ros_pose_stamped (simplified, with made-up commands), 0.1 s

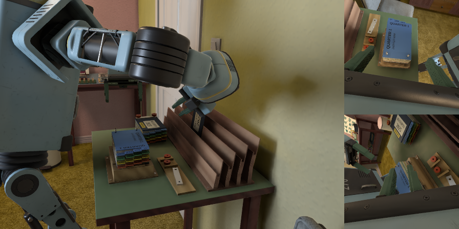R 343 -347 214, -2 82 -57, 43 -51 -75, 24. L 256 -144 225, -38 -64 -67, -86 51 0, 110. Base. Camera -246 -952 470, 64 70 -31, 74 -67 2
right_pose: {position: {x: 0.3432, y: -0.3472, z: 0.2137}, orientation: {x: -0.865, y: -0.198, z: -0.092, w: 0.452}}
right_gripper: {position: 0.0241}
left_pose: {position: {x: 0.2557, y: -0.1439, z: 0.2252}, orientation: {x: 0.452, y: -0.793, z: 0.200, w: 0.356}}
left_gripper: {position: 0.1100}
base: {forward: 0.0000, left: 0.0000, turn_left: 0.000}

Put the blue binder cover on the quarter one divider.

right_pose: {position: {x: 0.3675, y: -0.3421, z: 0.2198}, orientation: {x: -0.877, y: -0.257, z: -0.083, w: 0.397}}
left_pose: {position: {x: 0.2558, y: -0.1439, z: 0.2252}, orientation: {x: 0.452, y: -0.793, z: 0.201, w: 0.356}}
base: {forward: 0.0001, left: 0.0000, turn_left: 0.000}
